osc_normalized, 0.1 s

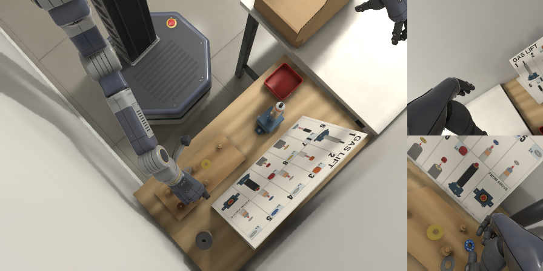R 544 -305 23, 3 1 -100, 100 9 3, 20, tips 16 23 106, 17 71 108, 6 43 74, -9 40 66, -21 39 60. L 618 274 406, 0 0 -100, -100 0 0, 96, tips 15 12 123, 21 -106 124, 4 -106 125, -13 -107 122, -28 -104 102. Camera 613 -333 1351, -12 13 -98, 73 68 0

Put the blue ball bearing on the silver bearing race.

[0.001, 0.001, -0.030, 0.000, 0.000, 0.000, 0.59, 0.000, 0.000, 0.000, 0.000, 0.000, 0.000, 0.000, 0.000, 0.000, 0.000, 0.000, 0.000, 0.000, 0.000, 0.000, 0.000, 0.000, 0.000, 0.000, 0.000, 0.000, -1.00, 0.000, 0.000, 0.000, 0.000, 0.000, 0.000, 0.000, 0.000, 0.000, 0.000, 0.000, 0.000, 0.000, 0.000, 0.000]
